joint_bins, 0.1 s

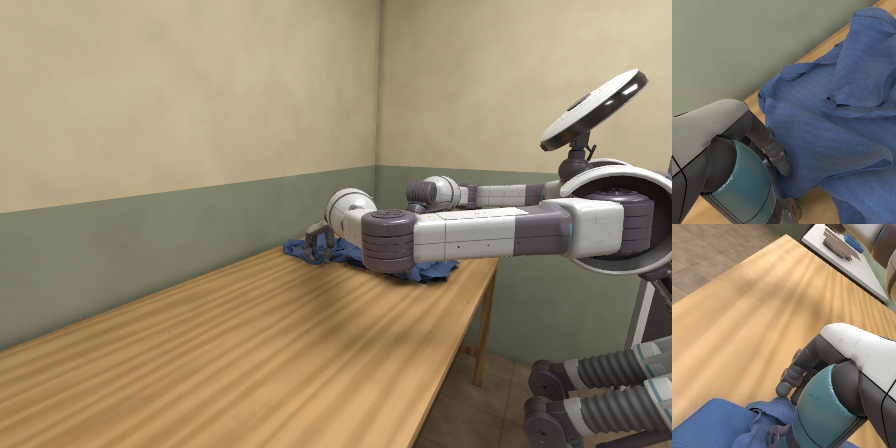R joints 116 29 -79 117 86 -63 -2, 568 132 60, 0 -1 -100, 2 100 -1, 35, tips 21 31 153, 30 86 155, 6 86 154. L joints 121 40 -87 90 56 -67 55, 911 162 27, 0 1 -100, -100 1 0, 29, tips 21 -33 153, 30 -82 155, 6 -82 154. Torso joints 281. Base. Camera 205 1107 454, 54 -80 -24, -83 -56 0

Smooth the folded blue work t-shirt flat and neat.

128 128 128 128 128 128 128 77 128 128 128 128 128 128 128 128 128 128 128 128 128 128 128 128 62 128 128 128 128 128 128 128 128 128 128 128 128 128
